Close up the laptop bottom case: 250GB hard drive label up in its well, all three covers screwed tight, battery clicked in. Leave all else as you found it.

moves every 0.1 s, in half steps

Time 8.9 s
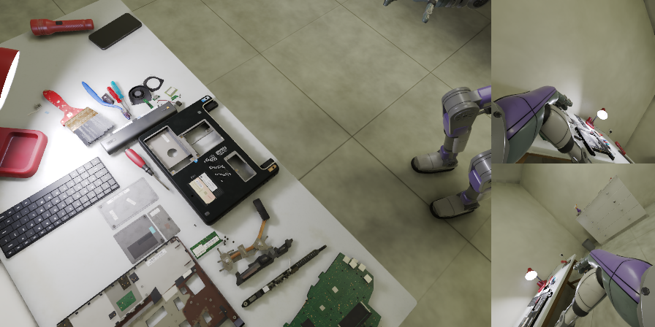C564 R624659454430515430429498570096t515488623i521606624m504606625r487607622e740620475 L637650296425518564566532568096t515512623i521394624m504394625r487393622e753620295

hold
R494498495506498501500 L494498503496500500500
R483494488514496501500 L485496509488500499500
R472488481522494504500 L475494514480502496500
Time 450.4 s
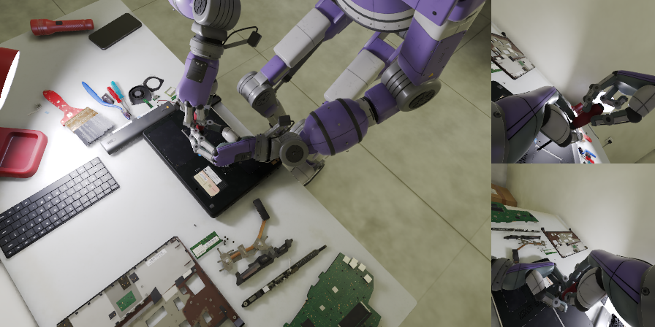C564 R488661357499600495462495408011t515533623i523555624m506563625r490544556e465625450 L485673357421502561561505579009t516470625i521446625m504446625r490466600e599643372

Rt508526489i498493497m500482492 Li499503500
Rt507529488i498492497m500482492 Li499502499
Rt506531486i498491497m500481491 Li499498499
Li500492501
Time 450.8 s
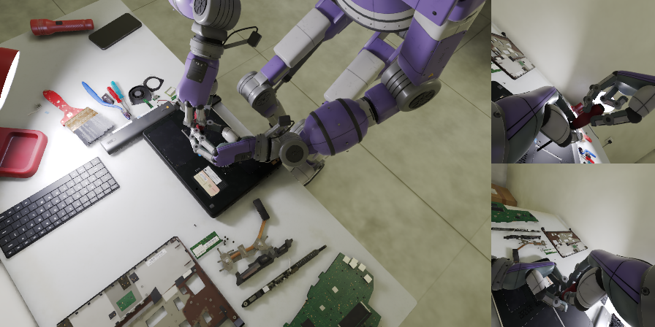C564 R488661357499600495462495408010t517533623i523555624m506561625r490544556e465625450 L485673357421502561561505579009t516470625i520447625m504446625r490466600e599643372

Rt505528487i498491496 Li501492501
Rt505526489i498493497m496483492 Li501498500
Rt504524491i498494498 Li500504499
Rt504522492i499495498m497485493 Li500505499
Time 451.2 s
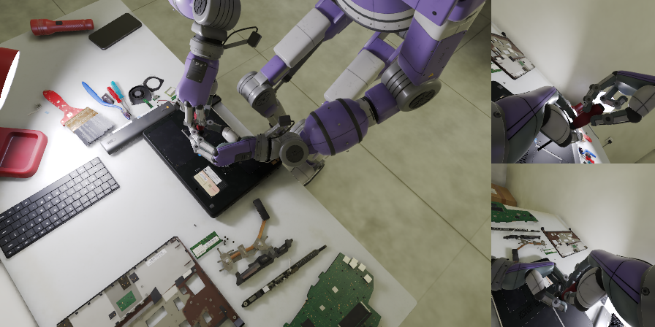C564 R488661357499600495461495408010t517533623i523555624m507562625r490544556e465625450 L485673357421502561561505579012t516470625i521441626m504446625r490466600e599643372

hold
Li500502500
Rt504523491
Rt503525490i498494498m499484493
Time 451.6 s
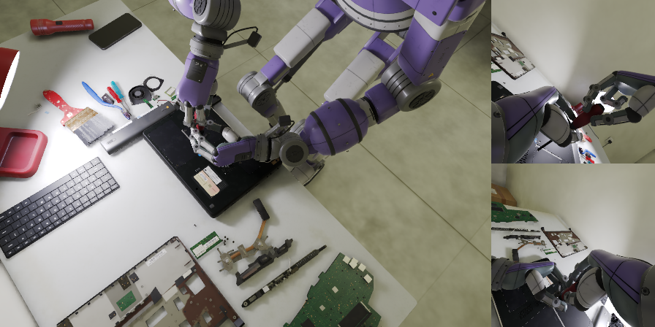C564 R488661357499600495461495408010t517533623i524555624m506561625r490544556e465625450 L485673357421502561561505579009t516470625i521445626m504446625r490466600e599643372

Rt503527489i498493497m499483492
Rt503527488m499482492
Rt503527488i499492497
Rt503528488 Li500501499
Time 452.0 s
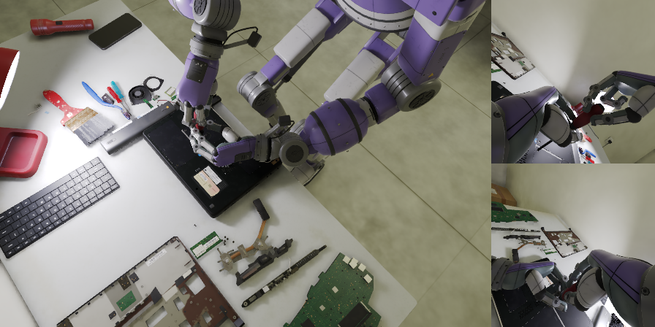C564 R488661357499600495461495408009t517534623i523555624m504561625r490544556e465625450 L485673357421502561561505579009t516470625i521445626m504446625r490466600e599643372

Rt503529487i498492497m502481491
Rt503528488m502482491 Li500502498
R500500500500500500500t502526488i498493497 Li500502499
Rt502527489m498482492
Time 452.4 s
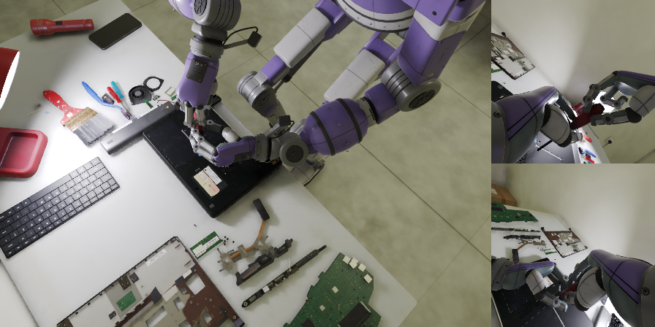C564 R488661357499600495462495408009t516534623i523555624m506562625r490544556e465625450 L485673357421502561561505579009t516470625i521446624m504446625r490466600e599643372

Rm499481491 Li500502501
Li500504500
Li500503500
R500502500500498500500t500515495i499496499m500489496 Li500502500
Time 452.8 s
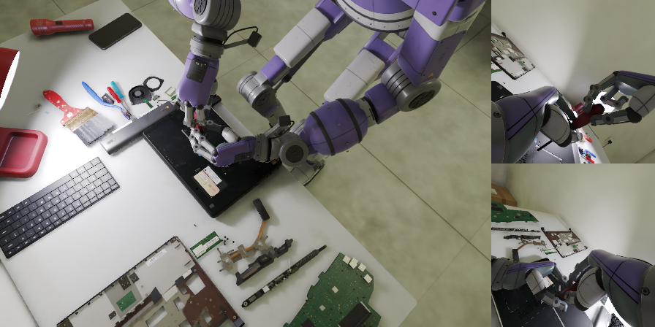C564 R488661357499600495462495408009t517534623i523555624m506562625r490544556e465625450 L485673357421502561561505579009t516470625i521447626m504446625r490466600e599643372

R498504500500492500500t500501500i500499500m500499500 Li500501499
R498506502502486500500t500499500i500501500m500501500 Li499499499
R498506502502482500500t500499500i500502500m500502500 Li499495500
R498502502500482500500t500499500i500503500m500502500 Li499496500
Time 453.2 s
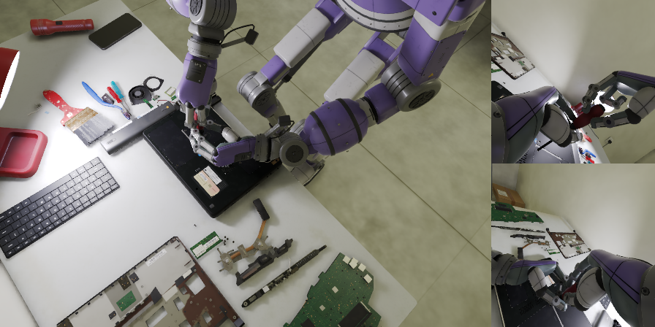C564 R488661358499600496470496405013t517532624i524557624m506563625r490544556e464623452 L485673357421502561561505579010t516470625i521445625m504446625r490466600e599643372

R498500500500484500500t500498500i500503500m500503500 Li500499500
R498498500500486500500t499492500i500510501m500508500r500498503 Li501502500
R498498500500490500500t498488500i500515501m500511500r500499505 Li501503500
R500496502500474500500m500507500r500499505
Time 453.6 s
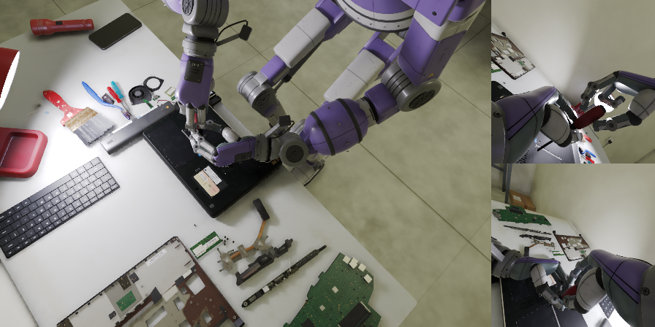C564 R487661358499600496479496402024t517527624i524564625m506569625r490542557e461620453 L485673357421502561561505579010t516470625i521444626m504446625r490466600e599643372

R500494502502432502500i500507500r500499506
R496492504502404504500 Lt500500499
R494490501500400504500i500501500r500499504e442418478
R494490501500402502500r500499502e450426461 Lt500501499
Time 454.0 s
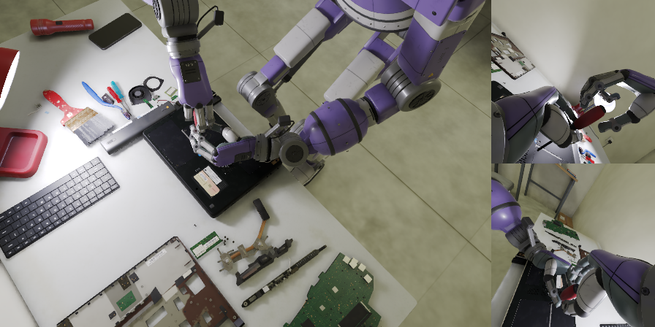C564 R487660358499600496529497404039t515519624i524574625m506574625r490541564e451607451 L485673357421502561561505579010t516470624i521445626m504446625r490466600e599643372

R496492500500402502500e465448446 Lt500500499
R498496498500402502500 Lt500499500
R500498498502396502500 Lt500499501
R500500498502390502500
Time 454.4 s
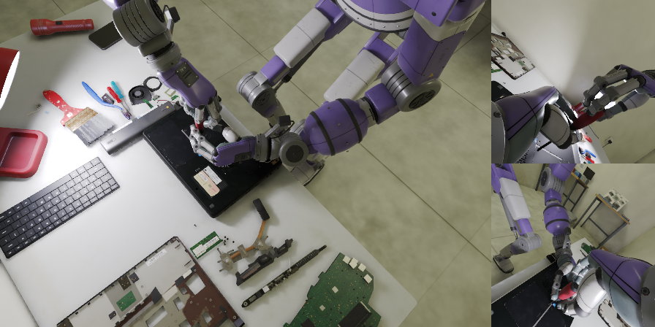C564 R486659358499600496589499455040t515519624i524574625m506574625r490540566e446600439 L485673357421502561561505579009t516470624i521446625m504446625r490466600e599644372

R502500498502386502500
R502498498502386504500e517488393
R502498498504386504500
R502498498503388506500e525474396
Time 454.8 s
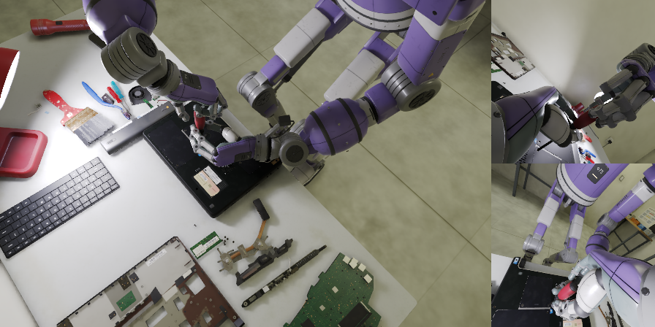C564 R486659358500600495594501535040t515519624i524574625m506574625r490540566e449598418 L485673357421502561561505579009t516470625i521446625m504446625r490466600e599643372

R502500498501386506500
R500500500501386506500e530472417
R502500500501386506500
R502498498501388506500e527460434
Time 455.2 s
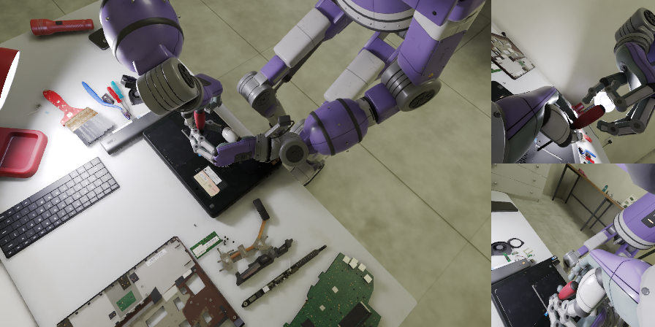C564 R486659358500600496546504589040t515519624i524574625m506574625r490540566e455593400 L485673357421502561561505579009t516470625i521446625m504446625r490466600e599643372

R502500500501386506500e524454442
R500500500501392506500
R500498500501420506500
R500498500502456504500
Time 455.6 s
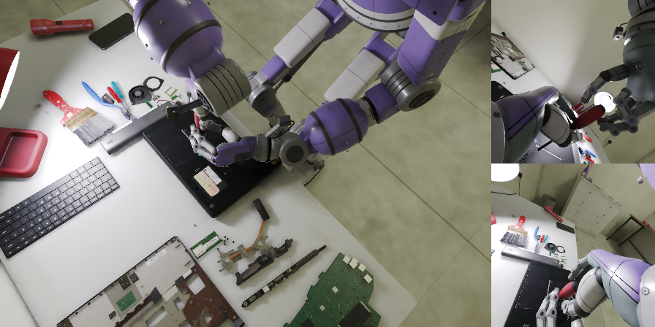C564 R487659358500600496468504595040t515519624i524574625m506574625r490540566e459586391 L485673357421502561561505579009t516470625i521446625m504446625r490466600e599643372

R500500500502482502500
hold
hold
Rt500501501i500498500m501498500
R500502498498502498500t500507501i500492500m501493500
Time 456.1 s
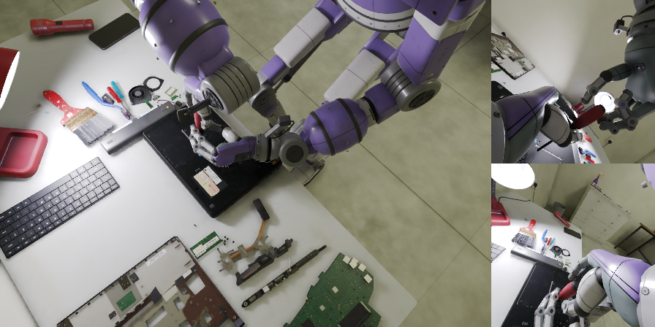C564 R487659358499600497457502590039t515519624i524574625m506574625r490540566e459585391 L485673357421502561561505579009t516470625i521446625m504446625r490466600e599643372

R500504496t500512500i500488500m500488500
R498504496500502500500t500512500i500489500m500489500
R500504498t500505500i500494500m500495500
R500504500t500503500m500500499 Lr501499499
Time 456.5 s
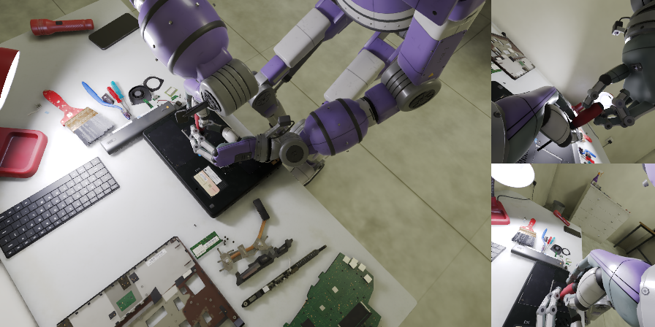C564 R487660357499600496458503591018t515530625i524562626m507563626r490540566e460586391 L485673357421502561561505579009t516470625i521446625m504446625r490466600e599643372

R500504500500502500500t501514495i499493497m499493496r500500499
R500506500t503529488i498486494m499485493r500500497
R500506500t504534484i497483493m499482492
R500506500t503525490i498489496m500485494r500500497
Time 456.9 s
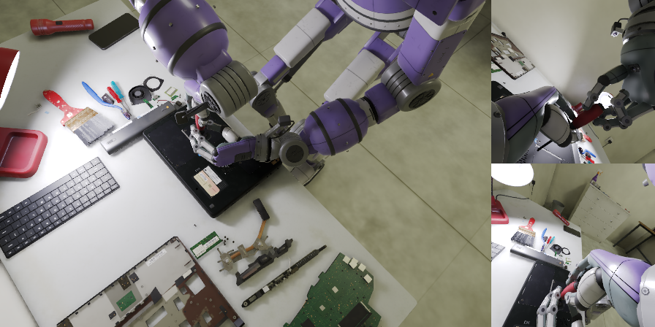C564 R487660357499600497458503591012t515533623i524558624m506563624r490540564e460586391 L485673357421502561561505579009t516470625i521446625m504446625r491465599e599643372

Rt503527488i497488495m499483493r500500497 Lr499500501
R502504502500502500500t504529486i497487495m499482492
Rt504530486i497486495r500500497
R502506502t504528487i498487495
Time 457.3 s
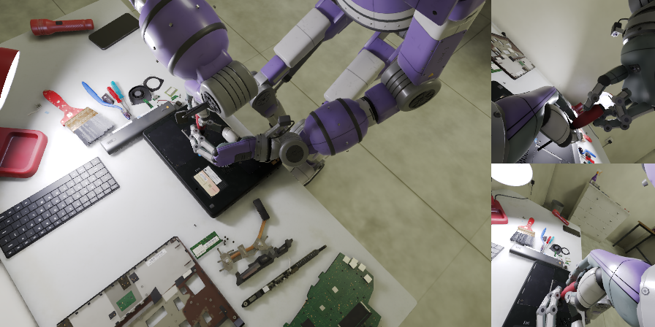C564 R487660357499600497459503591011t515534623i524558625m505563624r490540559e460587391 L485673357421502561561505579009t516470625i521446625m504446625r490465600e599643372

R502506500t503526488i498488495m500483493r500501497
Rt503524490i498489496m500485494
Rt503522491i498491496r500501498
Rt502521492i498492497m500486495r500501499 Lr500501499
Rr500496502 Lr500501500
hold
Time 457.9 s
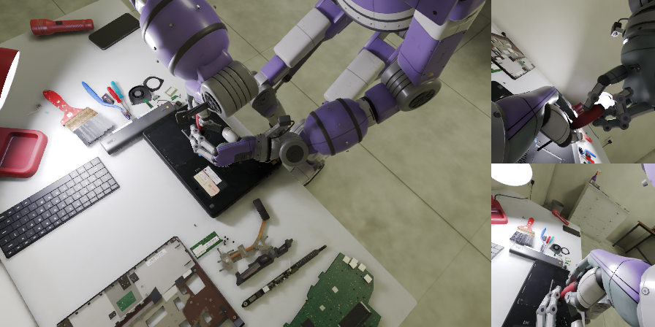C564 R487660357499600497459503591012t515533623i524558624m506563625r490539558e460587391 L485673357421502561561505579009t516470625i521446625m504446625r490466599e599643372

hold
hold
Lr501499500
Ri498491497 Lr500499500
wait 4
R500494500
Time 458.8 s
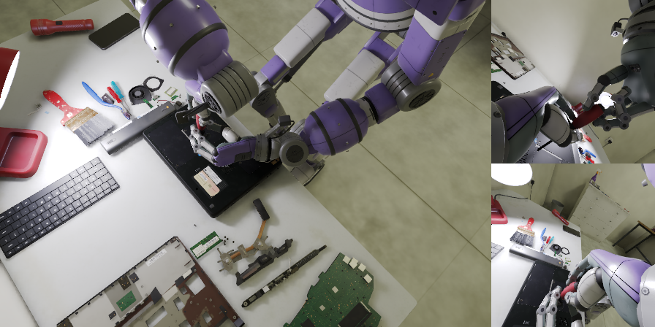C564 R487660357499600497459503591012t515533623i524558624m507563625r490537559e460587391 L485673357421502561561505579009t516470625i521446625m504446625r490465599e599643372

R502486500e496484498
R506486497e501480492 L506500499
R515492493e507486487 L517500496
R527498491e516496482 L529500489
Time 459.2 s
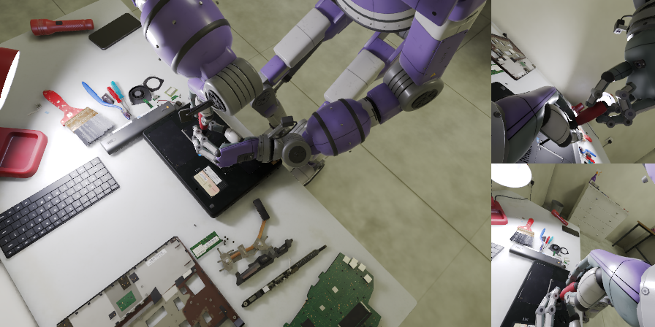C564 R489658356499600497459503591012t516533623i524558625m507562625r490537559e460584389 L487673357421502561561505579009t516470625i521446625m504446625r490465599e600643372

R537500488 L540500486
R546500483 L546500484
R552500481e533522475 L552500481
R556500482e536534480 L556500480
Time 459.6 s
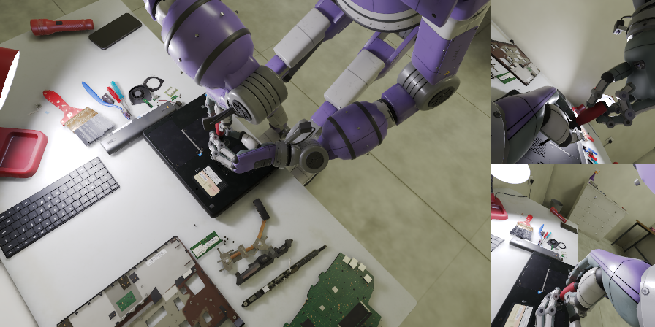C564 R499658353499600497459503591012t516533623i524558625m507562625r490537559e466586384 L498673353421502561561505579009t516470625i521446625m504446625r490465599e607641371

R554500481e538540482 L554500481
R548500483e538538486 L548500483
R544500484e533534487 L544500484
R531500489e525520490 L531500489
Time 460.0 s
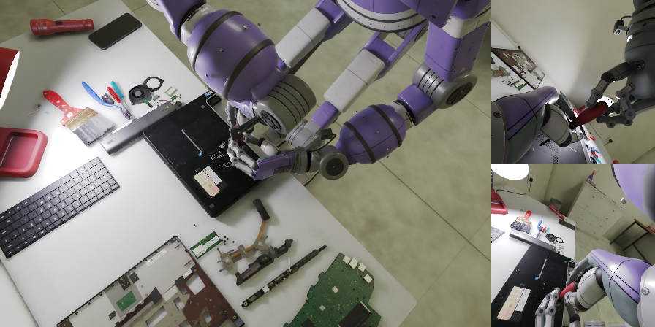C564 R509658349499600497459503591012t516533623i524558625m507562625r490537559e474594380 L508673349421502561561505579009t516470625i521446625m504446625r490465599e614638371

R521500492 L521500494
L510500497
hold
hold
R500500500
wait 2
R500500502 L500500502
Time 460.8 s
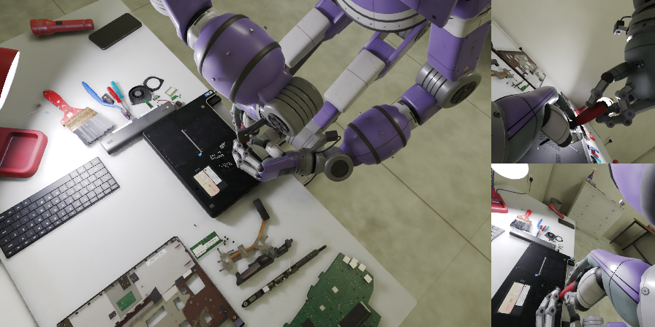C564 R511658348499600497459503591012t516533623i524558625m507562625r490537559e476595379 L509673349421502561561505579009t516470625i521446625m504446625r490465599e616637371

R497502506 L498500504
hold
R500500502 L500500502
hold
hold
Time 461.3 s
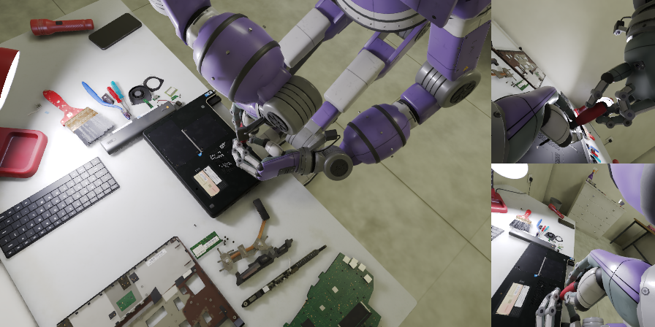C564 R511658349499600497459503591012t516533623i524558625m507562625r490537559e476595380 L509673349421502561561505579009t516470625i521446625m504446625r490465599e616637371

hold
R500502500
R500504498
R500504500
R500504500
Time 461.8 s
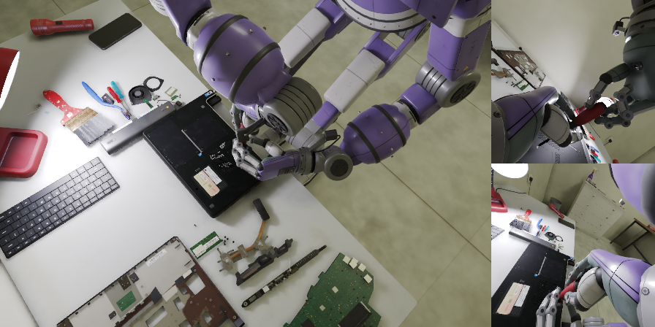C564 R511659349499600497459503591012t516533623i524558625m507562625r490537559e476596380 L509673349421502561561505579009t516470625i521446625m504446625r490465599e616637371

R500508500
R500508500
R500506500
L502500498
hold
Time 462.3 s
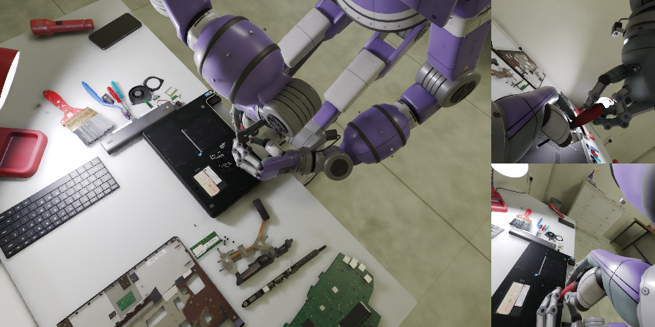C564 R511660349499600497459503591012t516533623i524558625m507562625r490537559e476596380 L509673349421502561561505579009t516470625i521446625m504446625r490465599e616637371

hold
hold
R500500500 Li499501500
R500494500
R500492500
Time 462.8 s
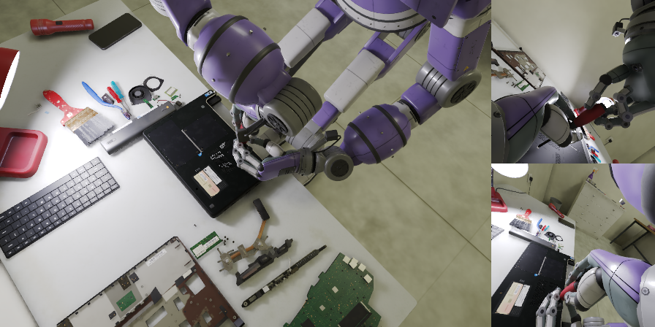C564 R511659349499600497459503591012t516533623i524558625m507562625r490537559e476596380 L510673349421502561561505579009t516470625i520446626m504446625r490465599e616637371

R500492500
Li501500500
hold
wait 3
R498498500 L498500500
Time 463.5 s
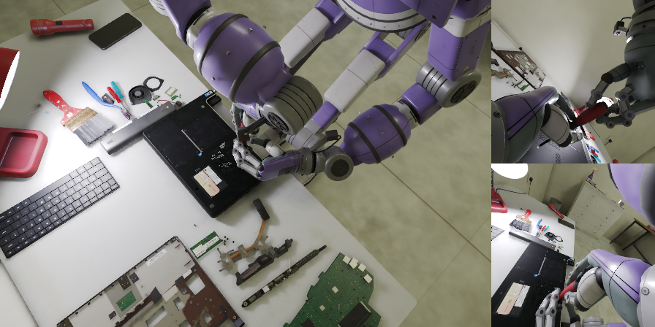C564 R511658349499600497459503591012t516533623i524558625m507562625r490537559e476595380 L510673349421502561561505579009t516470625i521446626m504446625r490465599e616637371

L496500500
hold
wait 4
R500502500
R500504500
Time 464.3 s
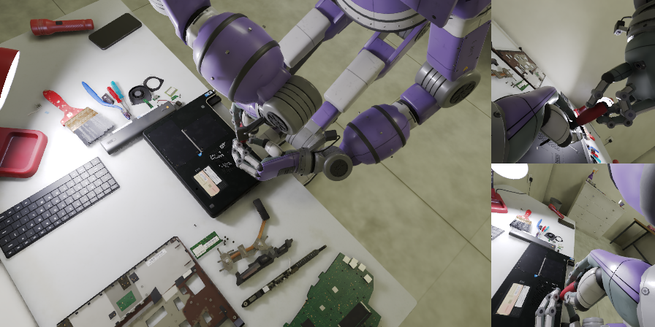C564 R511658349499600497459503591012t516533623i524558625m507562625r490537559e476595380 L509673349421502561561505579009t516470625i521446626m504446625r490465599e616637371

R500506500 L500500502
R500508500
R500508500
R500508500
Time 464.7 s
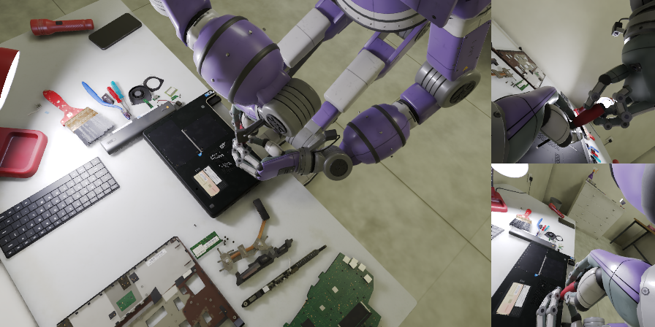C564 R511660349499600497459503591012t516533623i524558625m507562625r490537559e476596380 L509673349421502561561505579009t516470625i521446626m504446625r490465599e616637371

Lr500501500
hold
Lr501501500
Lr501500499
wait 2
R500500500 Lr499500501
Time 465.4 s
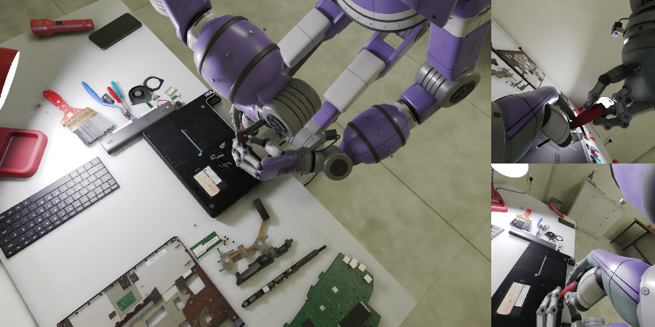C564 R511660349499600497459503591012t516533623i524558625m507562625r490537559e476596380 L509673349421502561561505579009t516470625i521446626m504446625r491466598e616637371

R500496500
R498494500
R500492500 L502500500
R500494500
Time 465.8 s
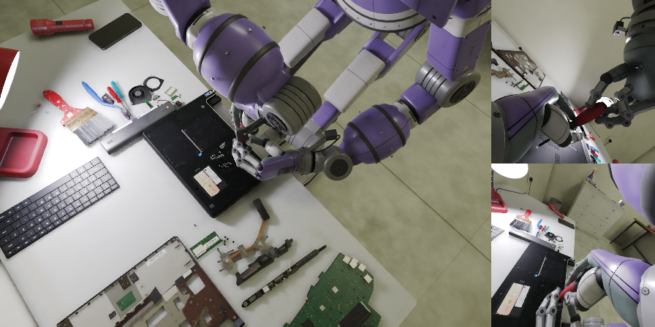C564 R511659349499600497459503591012t516533623i524558625m507562625r490537559e476596380 L509673349421502561561505579009t516470625i521446626m504446625r490466600e616637371

hold
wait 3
R500502500
R498504500 L498500500
R498504500
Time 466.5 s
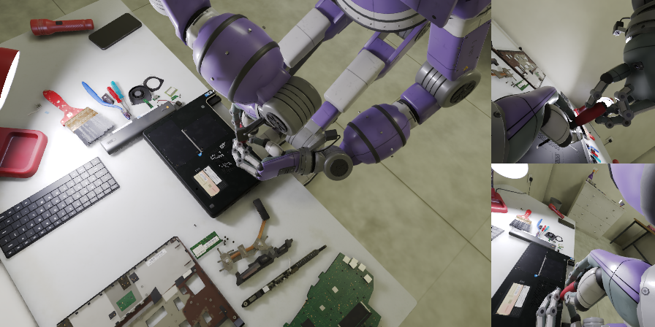C564 R510659349499600497459503591012t516533623i524558625m507562625r490537559e476596380 L509673349421502561561505579009t516470625i521446626m504446625r490466600e616637371

R500504500
R500508500
R500508500
R500506500
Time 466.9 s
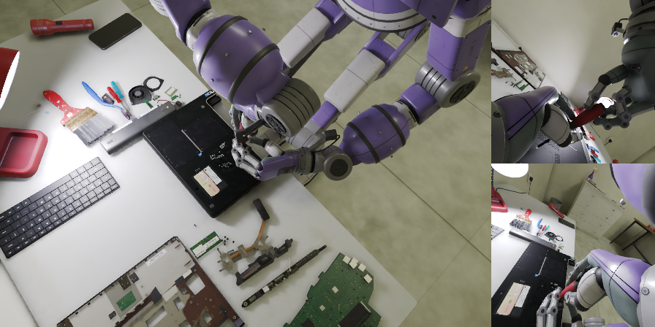C564 R510660349499600497459503591012t516533623i524558625m507562625r490537559e476596380 L509673349421502561561505579009t516470625i521446626m504446625r490466600e616637371

Li499500499
hold
Li499499499
hold
Li501500501
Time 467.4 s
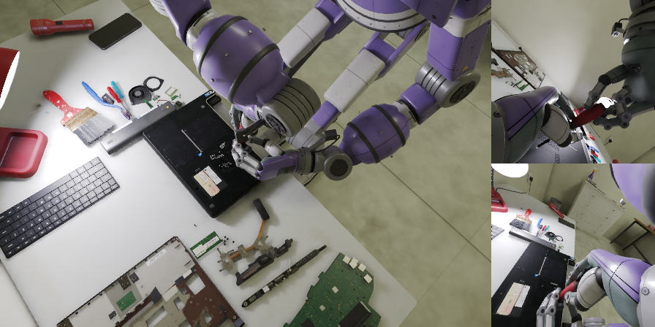C564 R510660349499600497459503591012t516533623i524558625m507562625r490537559e476596380 L509673349421502561561505579009t516470625i520445624m504446625r490466600e616637371

hold
hold
R500500500
R500494500
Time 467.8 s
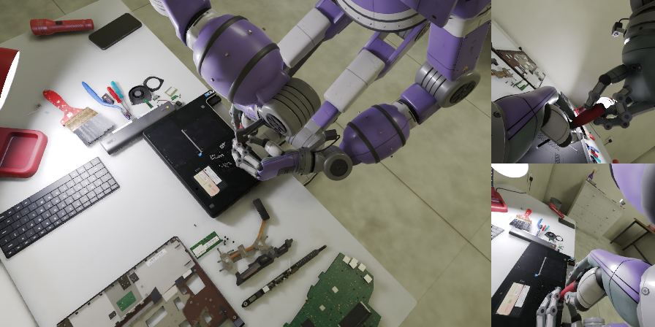C564 R510660349499600497459503591012t516533623i524558625m507562625r490537559e476596380 L509673349421502561561505579009t516470625i521446626m504446625r490466600e616637371

R500492500
R500492500
hold
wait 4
R500502500
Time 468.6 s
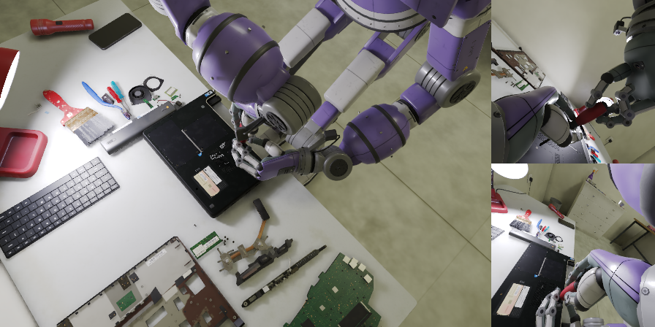C564 R510658349499600497459503591012t516533623i524558625m507562625r490537559e476596380 L509673349421502561561505579009t516470625i521446626m504446625r490466600e616637371

R500504500
R502504500
R502504500
R500508500
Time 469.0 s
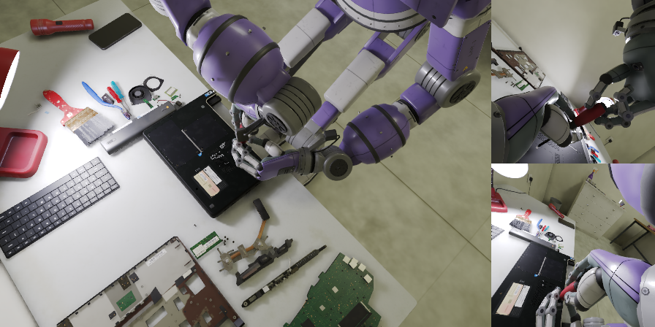C564 R511659349499600497459503591012t516533623i524558625m507562625r490537559e476596380 L509673349421502561561505579009t516470625i521446626m504446625r490466600e616637371

R500508500
R500506500
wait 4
R500500500
R500494500
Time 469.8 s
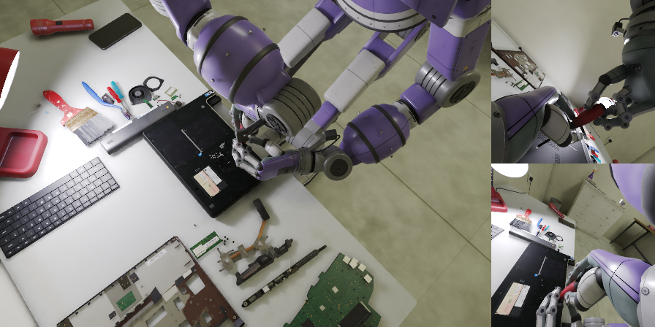C564 R511660349499600497459503591012t516533623i524558625m507562625r490537559e476596380 L509673349421502561561505579009t516470625i521446626m504446625r490466600e616637371

R498492500 L502500500
R500492500
R500496500
hold
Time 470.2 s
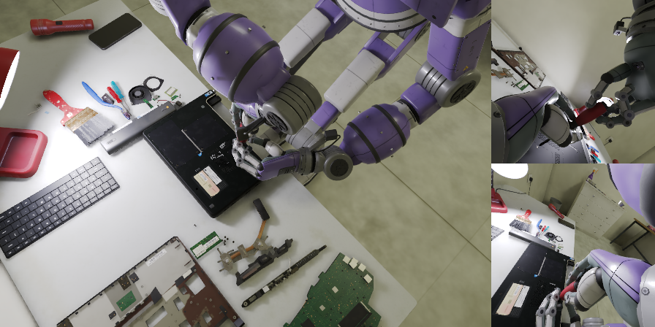C564 R511658349499600497459503591012t516533623i524558625m507562625r490537559e476596380 L509673349421502561561505579009t516470625i521446626m504446625r490466600e616637371

hold
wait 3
R500502500
R500504500
R500506500
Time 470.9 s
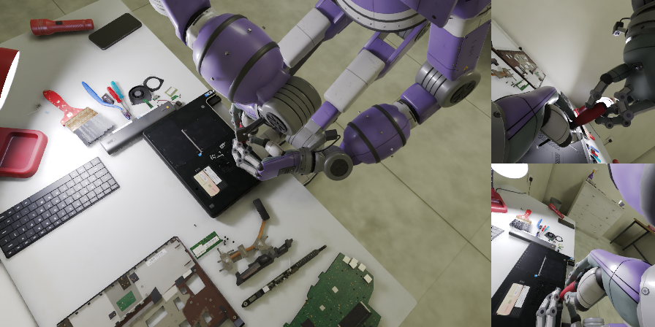C564 R511659349499600497459503591012t516533623i524558625m507562625r490537559e476596380 L509673349421502561561505579009t516470625i521446626m504446625r490466600e616637371

R500508500
R500508500
L498500500
Li499500499
